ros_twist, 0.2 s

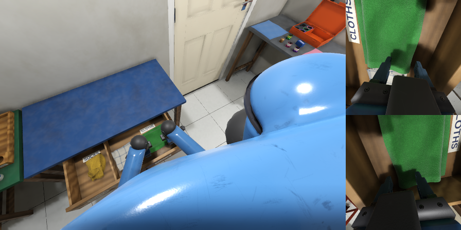R 334 -138 711, 7 0 -100, 100 -1 7, 60. L 335 18 710, 8 0 -100, -100 0 -8, 60. Base. Camera 86 -32 1543, 41 -23 -88, -50 -87 0

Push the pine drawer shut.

right_twist: {linear: {x: 0.020, y: -0.001, z: 0.183}, angular: {x: 0.01, y: -0.26, z: 0.00}}
right_gripper: {position: 0.060}
left_twist: {linear: {x: 0.008, y: 0.017, z: 0.181}, angular: {x: 0.02, y: -0.22, z: 0.00}}
left_gripper: {position: 0.060}
cmd_vel: {linear: {x: 0.000, y: 0.000}, angular: {z: 0.00}}
